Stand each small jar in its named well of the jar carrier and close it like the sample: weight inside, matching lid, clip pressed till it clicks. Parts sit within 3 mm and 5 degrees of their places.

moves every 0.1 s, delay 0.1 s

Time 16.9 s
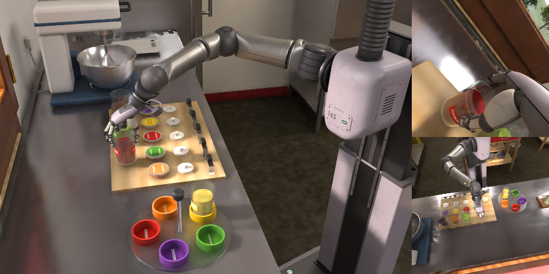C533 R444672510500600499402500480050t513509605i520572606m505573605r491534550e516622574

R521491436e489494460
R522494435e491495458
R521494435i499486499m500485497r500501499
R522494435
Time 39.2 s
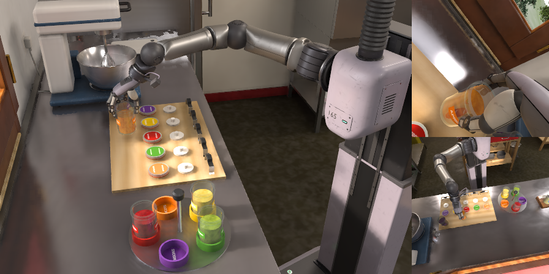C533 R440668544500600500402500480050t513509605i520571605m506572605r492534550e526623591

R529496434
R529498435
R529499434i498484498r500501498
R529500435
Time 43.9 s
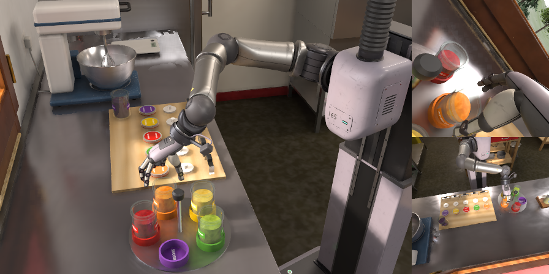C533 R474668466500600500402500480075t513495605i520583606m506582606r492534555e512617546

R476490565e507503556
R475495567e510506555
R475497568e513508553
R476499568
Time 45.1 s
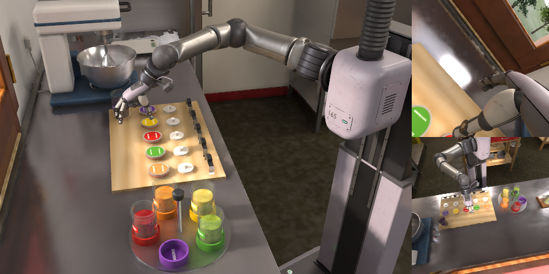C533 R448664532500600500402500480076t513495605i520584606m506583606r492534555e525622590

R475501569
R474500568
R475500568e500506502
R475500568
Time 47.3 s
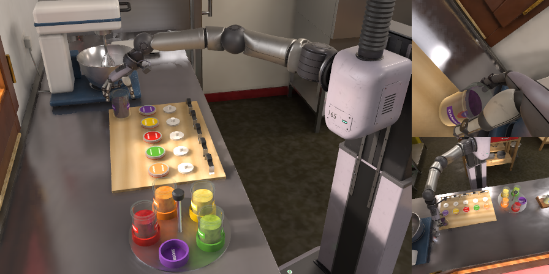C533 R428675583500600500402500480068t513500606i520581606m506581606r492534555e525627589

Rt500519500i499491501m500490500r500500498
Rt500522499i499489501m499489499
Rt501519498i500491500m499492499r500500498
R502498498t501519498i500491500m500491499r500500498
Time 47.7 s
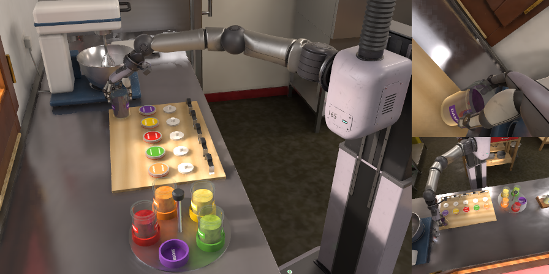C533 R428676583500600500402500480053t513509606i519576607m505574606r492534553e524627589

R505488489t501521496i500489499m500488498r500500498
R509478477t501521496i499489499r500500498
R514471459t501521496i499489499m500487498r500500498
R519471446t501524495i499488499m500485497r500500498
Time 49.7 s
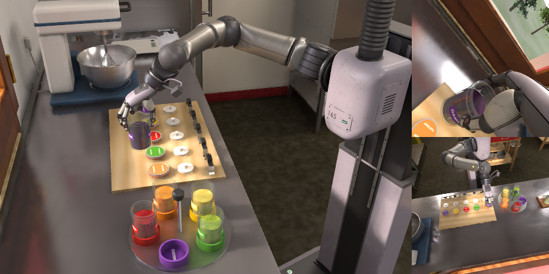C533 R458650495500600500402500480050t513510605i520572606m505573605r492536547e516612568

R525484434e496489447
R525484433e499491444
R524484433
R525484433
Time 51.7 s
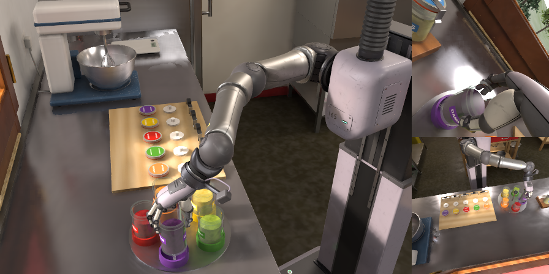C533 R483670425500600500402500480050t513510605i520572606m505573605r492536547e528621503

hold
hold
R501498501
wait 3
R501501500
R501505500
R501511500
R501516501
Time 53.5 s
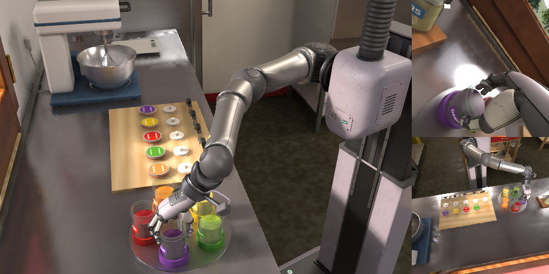C533 R483678425500600500402500480050t513510605i520572606m505573605r492536547e528625503

Rt500499500i500501500m500501500
Rt499498500i500502500m500502500
Rt500498500i500504500m500504500
Rt500497500i500504500m500504500
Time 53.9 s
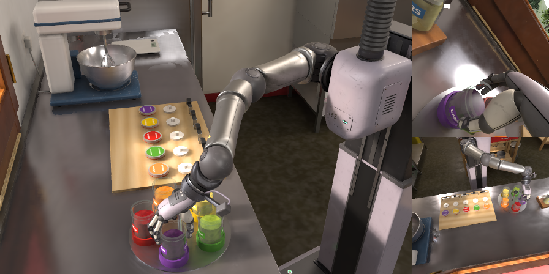C533 R483678425500600500402500480055t513507605i520574606m505574605r492536547e528625503

Rt500490499i500508500m500507500r500499504
Rt499492500i500504500m500504500r500498505
Rm500502500r500498505
Rt500499500r500499504
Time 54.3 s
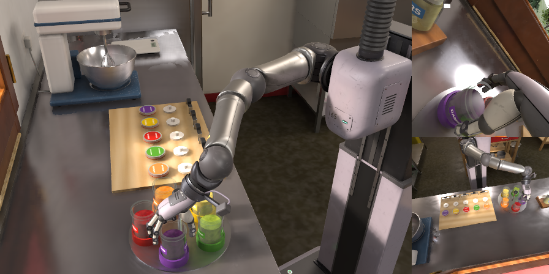C533 R483678425500600500402500480069t513498605i520580606m505580605r492534551e528625503

R501497500r500500503
R501488500
R501476500
R501469501r500500501
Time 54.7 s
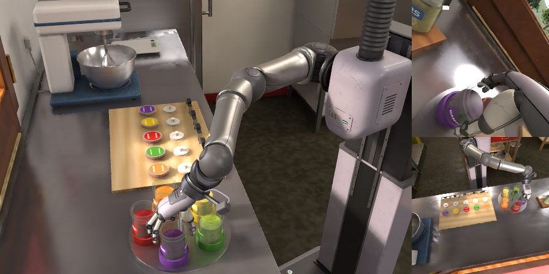C533 R483676425500600500402500480069t513498605i520580606m505580605r492534555e528624503

R501469501
R501478500
R501488500
hold
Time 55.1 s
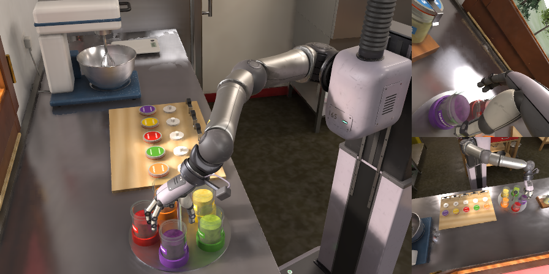C533 R483667425500600500402500480069t513498605i520580606m505580605r492534555e528619504

hold
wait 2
Rt500499500i499501500m500495500
Rt500497500i497505500m499478493
Rt500494500i495507499m499461475
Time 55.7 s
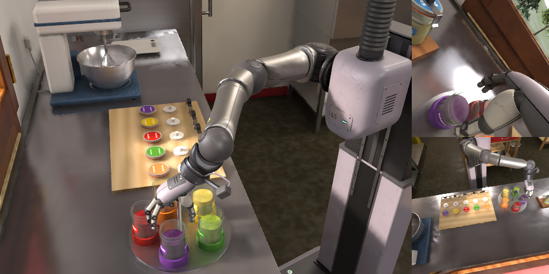C533 R483667425500600500402500480069t513498604i519581606m505577605r492534555e528619503

Rt500493499i494507498m500464462
Rt500495499m501480466
Rt500497499
hold
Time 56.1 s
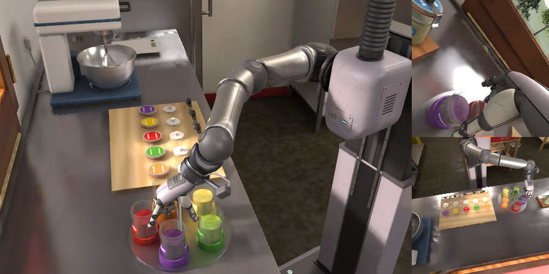C533 R483667425500600500402500480059t513491604i513589604m505537566r492534555e528619503

hold
R502488512t500503501i500496501e490492516
R503478526t500512501i500489501e481483532
R503477545t500516501i500489501e472479552
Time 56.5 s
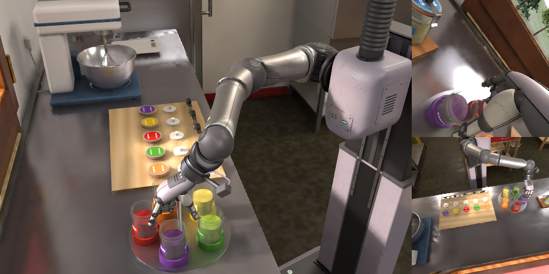C533 R483666427500600500402500480058t513491604i513586605m505536563r492534555e527619504

R504484559i500487500e471480564
R504494568t500510500i500487500e473486571
R505501571t500513500i500487500e479491573
R505506571t500513500i500488500e485496572
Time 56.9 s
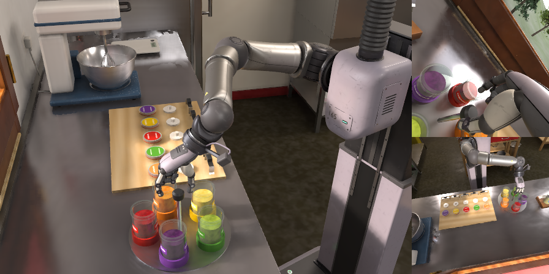C533 R484661446499600500402499480032t513508605i513569605m505536563r492534555e518612524

R505508571t500510500i500495500e491500571
R505510571t500502500i500495500e496503570
R505512571t500502500e501507568
R505515570t500503499i500496499
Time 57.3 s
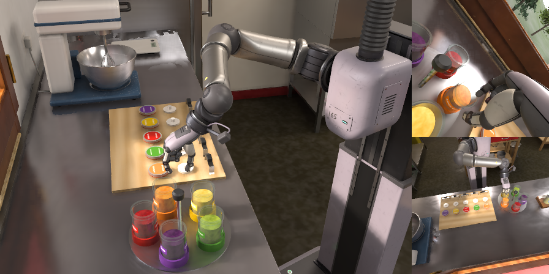C533 R485664470499600500402499480018t513518605i513560605m505536563r492534555e513611548

R505517569t501513497i501488497m500500498r500500498
R505521567t500504499i500496499m500500499r500500499
R505525563t501510498i501491498m500500498r500500498
R505530552t499494502i499506502m500500501r500500501
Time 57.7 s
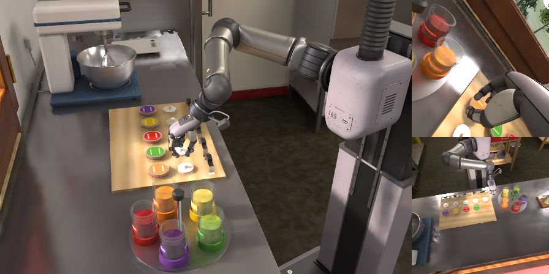C533 R485670493500600500402499480006t513526603i513553604m505536561r492534554e516615571

R504531539
R503524522
Rt500497500
hold
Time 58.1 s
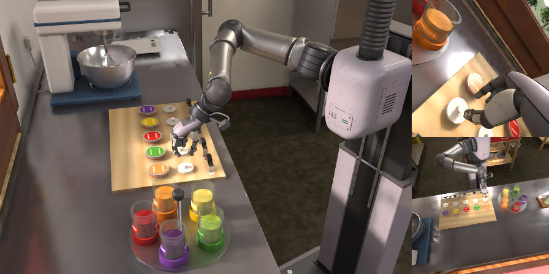C533 R486679505500600500402500480014t512521605i513558605m505536562r492534555e522620584

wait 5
R500500499
hold
hold
hold
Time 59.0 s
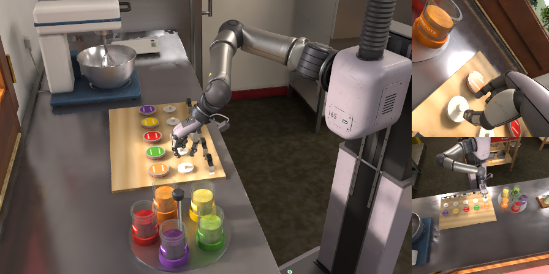C533 R486680506500600500402500480014t513520604i513558605m505536562r492534555e522621584

R501510498
R501520498
R501524498e497510497
R501521499
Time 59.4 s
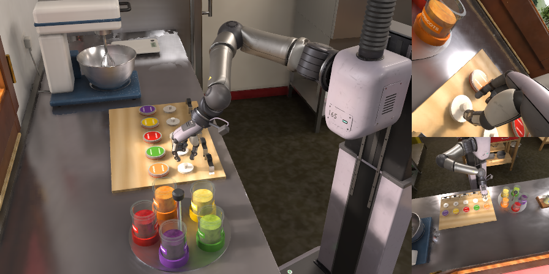C533 R486684505500600500402500480014t513520604i513558605m505536562r492534555e521621584

R501513499
hold
R501502499
Rt500505500i500495500
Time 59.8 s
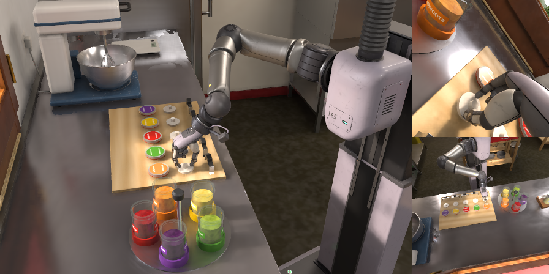C533 R486688505500600500402500480014t513520604i513558605m505536562r492534555e521624583

Rt500506500
Ri500494500
Rt500505500i501494500
Rt500504500i501494500
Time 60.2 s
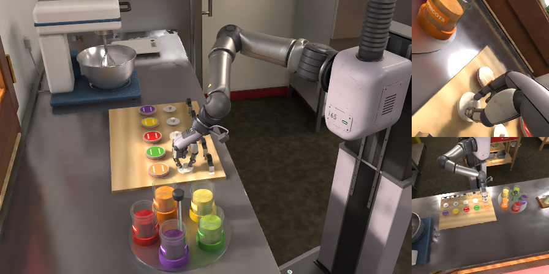C533 R486689505500600500402500480006t513526604i513553606m505536562r492534555e521624583

Rt500504500i501495500
Rt500503499i500496499
Rt501507497i501492496m500500498r500500498
R501497499t501511496i502489495m500500497
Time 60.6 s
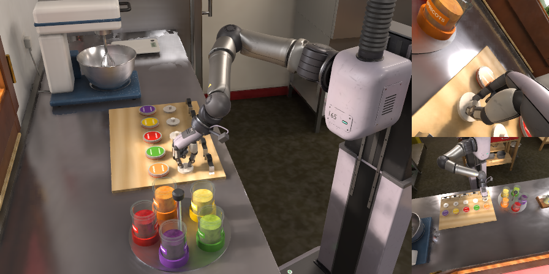C533 R486688505500600500402500480003t513527605i513549606m505536562r492534555e521624583

R501482495r500500497
R500466487t501512497i502490497m500500497
R500455473t501512496m500500497r500500498
R499452459i501489496r500500498
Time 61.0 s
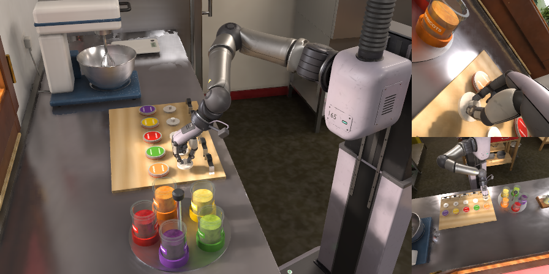C533 R486682503500600500402500480002t513528604i514549605m505536558r492534552e520622582

R498455447i501488495m500500497r500500498
R498460440r500500498e485478447
R498465436m500500498r500501498e487482441
R498467435t502512496i502489496m500500498r500501498e491484439
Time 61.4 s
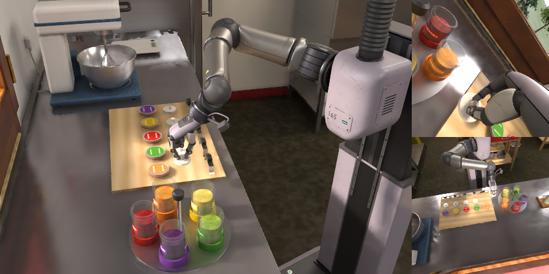C533 R485668486500600500402500480002t512528604i513548605m505537555r492534550e516614569

R499470434e496486437
R499473433e501488435
R499475432m500501499r500501499e505492434
R498478431e510495432
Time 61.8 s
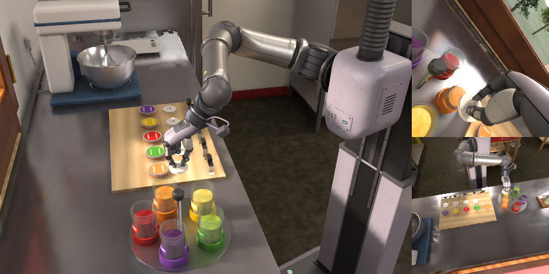C533 R484658464500600501402500480002t512528604i514548605m506537554r492535548e514609547

R499483430e516499429
R498490429e522507426
R499504432
R499519438
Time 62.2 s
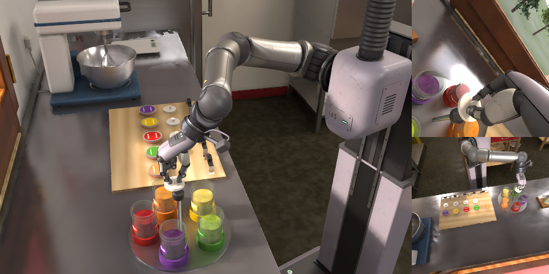C533 R483653440501600501402501480002t512528604i514548605m506538553r492536547e519609523

R499532454
R499537472
R499529488
R500516496
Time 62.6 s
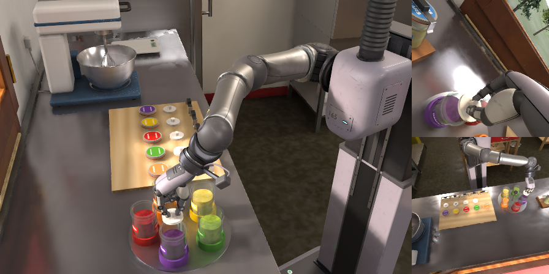C533 R483663425501600501402501480002t512528604i514548605m506538553r492536547e528616504

hold
hold
hold
hold
hold
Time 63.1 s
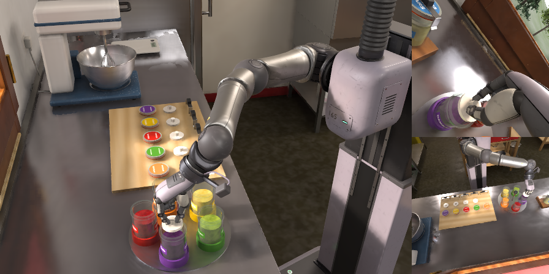C533 R483666425500600500402500480002t512528604i514548605m506538553r492536547e529619503

R501499501
hold
R501498501
R501498501
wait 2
R502502500
R502506500t503512496
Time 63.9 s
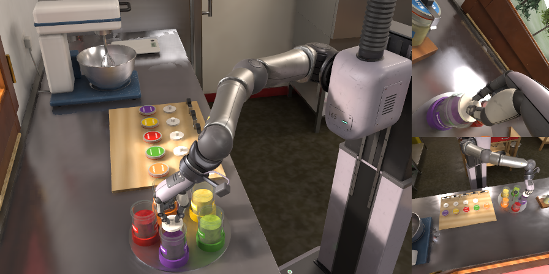C533 R483666425500600500402500480002t512528604i514548605m506538553r492536547e528619503

R502514499
R502520500
R502521500
R502519500
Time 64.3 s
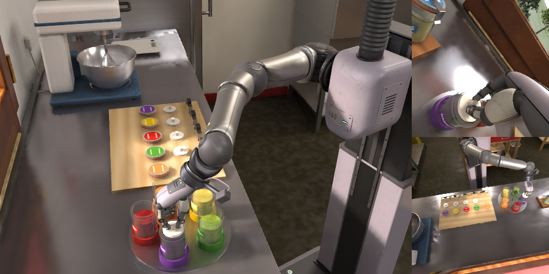C533 R483671425500600500402500480002t514528604i514548605m506538553r492536547e528620503

R501511500
hold
hold
hold
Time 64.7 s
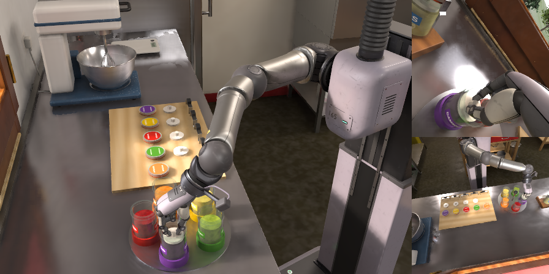C533 R483675425500600500402500480002t514528604i514548605m506538553r492536547e528622503

hold
Rt501506498i501494498
Rt501500500i500499500
Rt500498500i500502500
Rt500498500i500503500
Rt500497500i500504500
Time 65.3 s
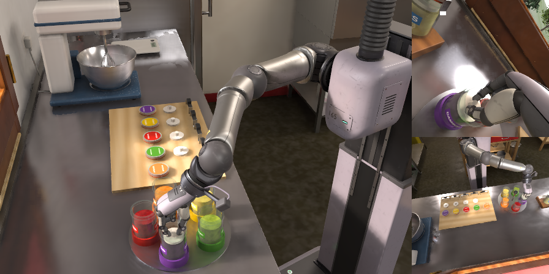C533 R483675425500600500402500480004t514526604i514550605m506538553r492536547e528622503

hold
Rt500497500
R501500500
Rt500496500i499503500
hold
R501491500t500495500i499504500e499500501
R501474501
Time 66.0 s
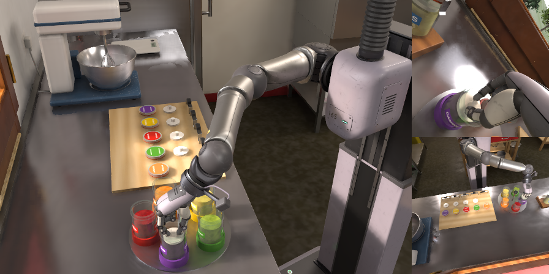C533 R483675425500600500402500480006t514525603i513551605m506538553r492536547e528622503

R501459508t499492501i499509501m500499504r500499503
R501450521t499497501i500504500m500499503r500499504
R501455537t499500501i500502500m500499506r500499505
R501467552m500500505r500499505e473475556
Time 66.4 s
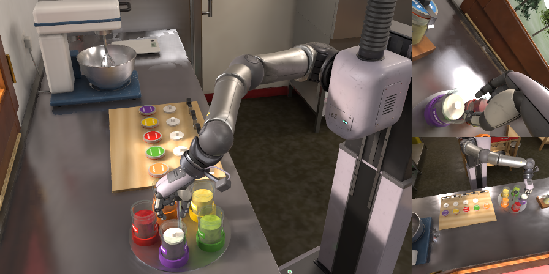C533 R483662429500600500402500480016t513519604i513559605m506537556r492535550e526617506

R501482561m500500505r500499504
R501495566m500500502
R501504568m500500502
R501510568e487500569
